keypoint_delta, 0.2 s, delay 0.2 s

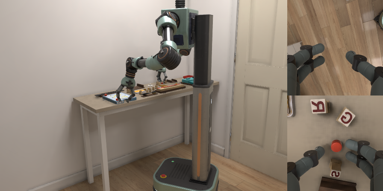R 167 505 2468, 0 100 0, -69 0 72, 34, tips 0 -26 146, 12 25 146, -12 25 146. L -138 426 1533, -29 96 -3, 92 29 25, 35, tips 0 27 146, 12 -26 147, -12 -25 146. Base. Camera 539, -1 26 97, 100 3 0

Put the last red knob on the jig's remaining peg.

R500516501504499496498499503t500500500i500500500m500500500 L500500500504501501496498499t500500500i500500500m500500500 B500500500
